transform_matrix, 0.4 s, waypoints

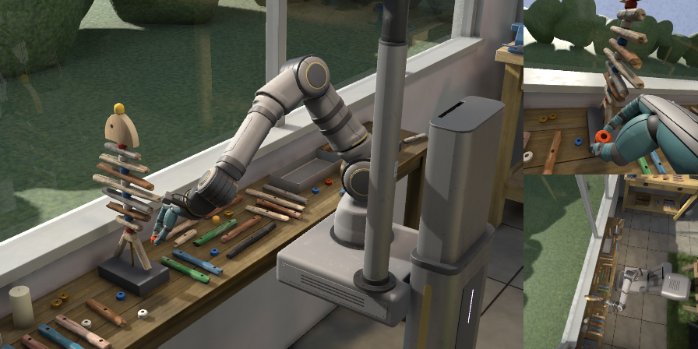R 347 381 188, 32 43 -84, 80 -59 0, 9, tips 14 23 105, 14 51 105, 6 38 53. Base. Camera -633 1318 957, 54 -73 -42, -80 -60 0
matrix: 0.500 0.804 0.322 0.347 0.679 -0.595 0.430 0.381 0.538 0.004 -0.843 0.188; gripper: 0.009; thumb: 0.014 0.023 0.105; index: 0.014 0.051 0.105; middle: 0.006 0.038 0.053
base: 0.000 0.000 0.000

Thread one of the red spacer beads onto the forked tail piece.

matrix: 0.661 0.629 0.410 0.358 0.534 -0.778 0.332 0.277 0.528 0.000 -0.849 0.230; gripper: 0.000; thumb: 0.015 0.036 0.101; index: 0.015 0.039 0.101; middle: 0.006 0.038 0.052
